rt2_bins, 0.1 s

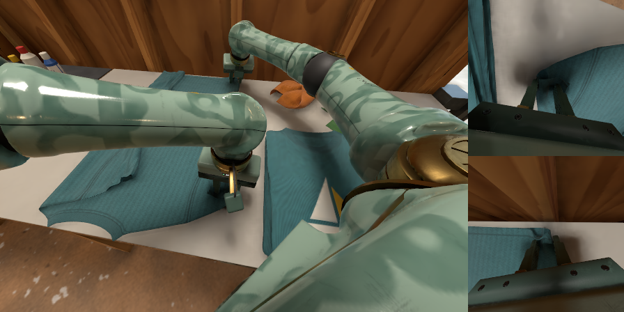R 737 -507 837, 42 -23 -88, -57 -82 -7, 29. L 357 -154 835, 8 6 -100, 76 64 10, 31. Base. Head -40 52. Camera 205 -49 1191, 48 -40 -78, -65 -76 0

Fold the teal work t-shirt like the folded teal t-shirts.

0 129 129 128 127 128 129 200 129 129 128 127 128 128 199 128 128 128 128 128
